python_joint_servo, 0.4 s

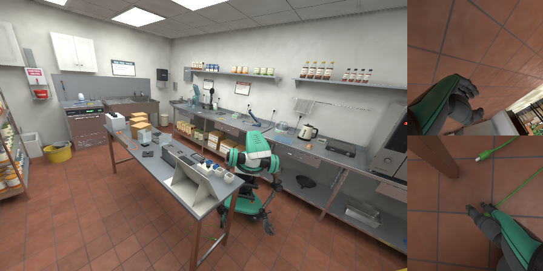R joints 30 4 -22 18 -96 20 -169, 286 -119 82, -12 81 -58, 38 -50 -78, 50, tips 69 87 87, 34 144 96, 5 161 92, -23 148 93, -50 124 82. L joints 27 26 -68 52 -63 -58 -31, 393 335 214, 87 48 7, -7 -2 100, 30, tips 15 -24 124, 21 -69 125, 4 -70 125, -12 -70 122, -28 -72 109. Torso joints 16. Base. Camera 1572 -346 1679, -92 -12 -38, -17 98 9
right.servo_j([0.532, 0.077, -0.390, 0.319, -1.669, 0.348, -2.950])
right.gripper.move(0.050)
right.move_thumb(0.069, 0.087, 0.087)
right.move_index(0.034, 0.144, 0.096)
right.move_middle(0.005, 0.161, 0.092)
right.move_ring(-0.023, 0.148, 0.093)
right.move_little(-0.050, 0.124, 0.082)
left.servo_j([0.467, 0.456, -1.181, 0.903, -1.091, -1.017, -0.543])
left.gripper.move(0.030)
left.move_thumb(0.015, -0.024, 0.124)
left.move_index(0.021, -0.069, 0.125)
left.move_middle(0.004, -0.070, 0.125)
left.move_ring(-0.012, -0.070, 0.122)
left.move_little(-0.028, -0.072, 0.109)
torso.move(0.016)
base.move(0.000, 0.000, 0.000)

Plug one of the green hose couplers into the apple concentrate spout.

right.servo_j([0.534, 0.076, -0.386, 0.315, -1.664, 0.350, -2.957])
right.gripper.move(0.048)
right.move_index(0.035, 0.146, 0.093)
right.move_middle(0.005, 0.157, 0.096)
right.move_little(-0.049, 0.123, 0.082)
left.servo_j([0.467, 0.456, -1.181, 0.901, -1.091, -1.017, -0.542])
left.move_middle(0.004, -0.070, 0.126)
base.move(-0.012, 0.004, 0.012)
